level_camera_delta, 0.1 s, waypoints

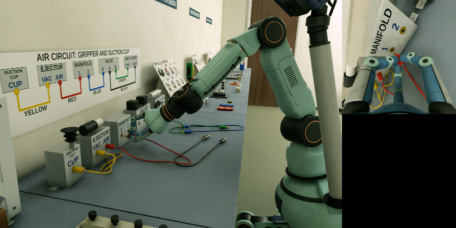R -137 325 920, -78 58 23, 55 81 -17, 7, tips 0 -9 142, 12 4 143, -12 4 143. Base. Camera 371, 0 26 97, 100 0 0

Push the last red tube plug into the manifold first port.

R497500502500501500506t500503499i469492477m531493477 B499500500
